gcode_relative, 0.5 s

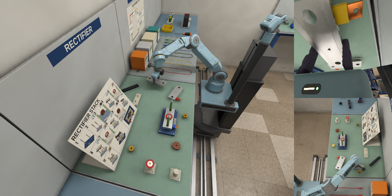R 570 272 940, 0 0 -100, -29 -96 0, 55. Base. Camera 414 1177 1684, 19 -66 -73, -97 -24 -3

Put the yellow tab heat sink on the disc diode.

G91 G1 X0.0 Y0.0 Z0.0 A0.0 B0.0 C0.0 S45.7
M100 (base) -0.1 107.9 0.0
